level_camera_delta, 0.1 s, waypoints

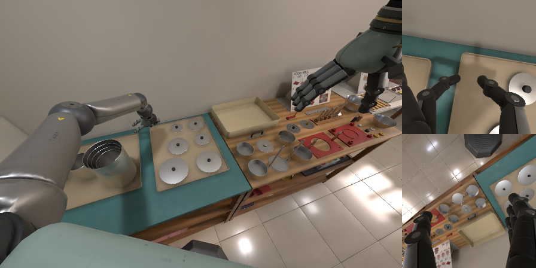R 312 207 285, 0 100 -1, -98 0 19, 126, tips 0 -75 145, 23 74 147, 0 74 147, -23 74 147. L -331 658 683, -19 87 46, 92 0 40, 28, tips 0 24 145, 23 -102 129, 0 -22 146, -23 -103 129. Base. Camera 753, 0 74 67, 100 0 0

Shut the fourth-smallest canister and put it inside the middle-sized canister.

R499498496500500500500t500500500 L499498498500499500501t500500500i500499500m500500500r500501501 B540428460
